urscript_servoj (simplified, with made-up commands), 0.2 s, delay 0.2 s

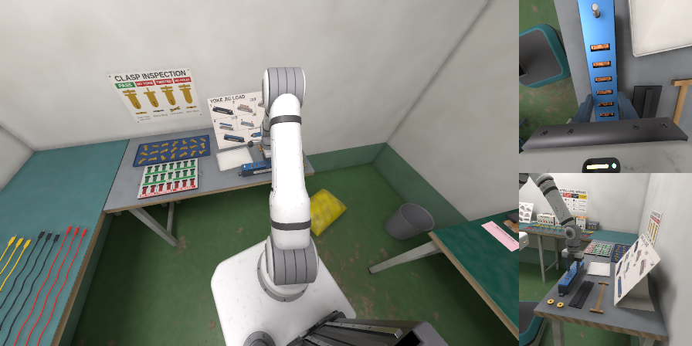R joints 22 44 102 0 34 81, 564 -208 62, 0 0 -100, 97 -23 0, 44. Torso joints 540. Camera -7 117 766, 57 -28 -77, -44 -90 0
servoj([0.3917, 0.7741, 1.7716, -0.0014, 0.5982, 1.4081])
rq_move(153)
set_torso([0.540])

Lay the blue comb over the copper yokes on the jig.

servoj([0.3948, 0.7743, 1.7754, 0.0135, 0.5936, 1.3926])
rq_move(130)
